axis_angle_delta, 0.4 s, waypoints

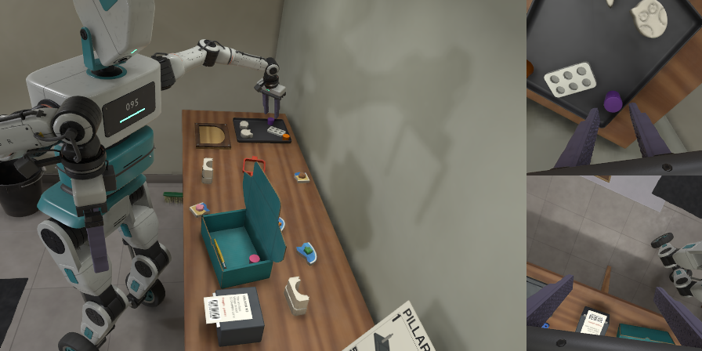R 383 -377 357, 0 0 -100, -77 64 0, 128. L 222 852 63, 4 27 -96, -99 14 0, 47. Base. Camera 850 -768 955, -29 76 -59, 89 44 13

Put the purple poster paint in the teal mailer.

right position: 0.1 -0.1 0.0; rotation: -0.75 0.66 0.05 0.1
left position: 0.0 0.0 -2.6; rotation: 0.30 -0.70 -0.65 0.1
base: 0.0 0.0 0.0
